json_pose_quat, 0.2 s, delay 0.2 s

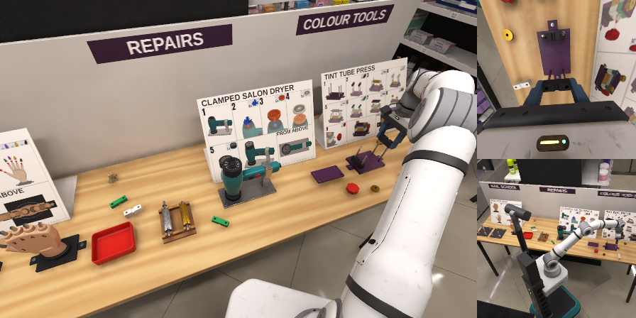R 722 -203 111, 0 0 -100, 82 57 0, 53. Base. Camera 1 170 669, 65 17 -74, 25 -97 0
{"arm": {"position": [0.722, -0.203, 0.111], "rotation": [0.001, 0.466, 0.885, 0.000], "gripper": 0.053}, "base": [0.000, 0.000, 0.000]}

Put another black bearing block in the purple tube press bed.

{"arm": {"position": [0.724, -0.203, 0.105], "gripper": 0.042}}
